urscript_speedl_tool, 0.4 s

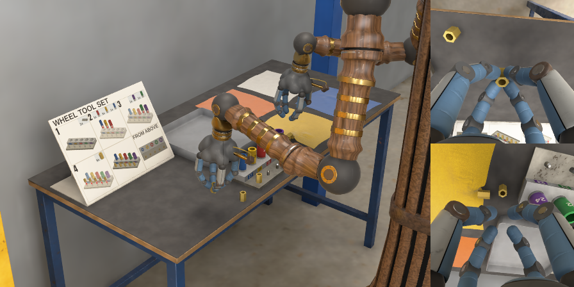R 274 1033 2170, -14 99 8, -94 -11 -32, 30, tips 0 -25 179, 25 0 179, 0 25 178, -25 0 179. L -4 1073 1734, -12 99 8, 18 10 -98, 14, tips 0 17 178, 17 0 177, -1 -17 178, -17 -2 177. Base. Camera 1166, 0 47 88, 100 0 0

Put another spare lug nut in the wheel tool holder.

speedl(in_tool([0.000, 0.000, 0.000, 0.00, 0.00, 0.00]), a=5) # right
rq_move(215) # right
set_thumb([0.000, 0.000, 0.000]) # right
set_index([0.000, 0.000, 0.000]) # right
set_middle([0.000, 0.000, 0.000]) # right
set_ring([0.000, 0.000, 0.000]) # right
speedl(in_tool([0.132, -0.068, -0.006, -0.01, 0.02, 0.05]), a=5) # left
rq_move(255) # left
set_thumb([0.000, 0.000, 0.000]) # left
set_index([0.002, -0.002, 0.002]) # left
set_middle([0.004, 0.003, 0.001]) # left
set_ring([0.000, 0.003, 0.000]) # left
set_base([0.000, 0.000, 0.000])
